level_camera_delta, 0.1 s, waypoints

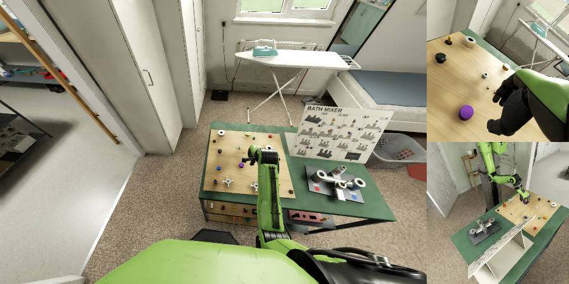R 203 667 388, 0 100 0, 10 0 99, 33, tips 15 22 124, 23 70 125, 6 71 124, -10 40 65. Base. Camera 734, 0 80 60, 100 0 0

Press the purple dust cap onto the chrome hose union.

R460511492500487501501t500497500i500504500m500503501r500500501 B500500500
